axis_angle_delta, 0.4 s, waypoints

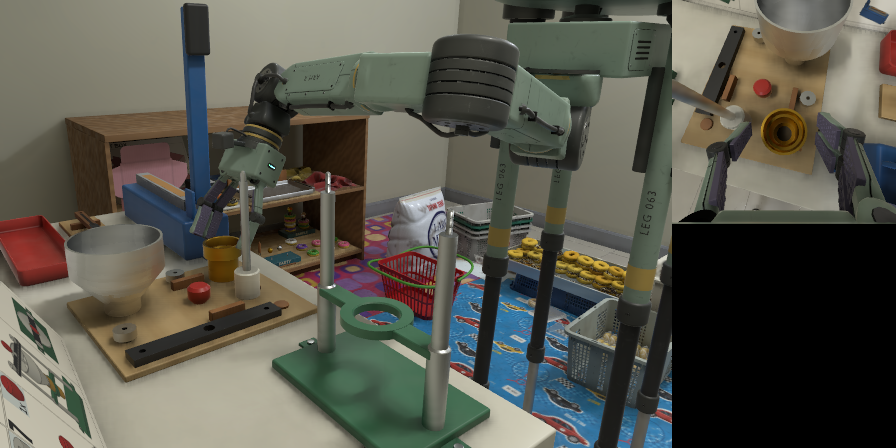R 689 -267 877, 53 10 -84, 17 -99 -1, 80. Camera 1096 428 1158, -64 -70 -31, -74 67 1

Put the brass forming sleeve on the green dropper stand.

rotation: -0.90 -0.42 -0.06 0.3; gripper: 4.4
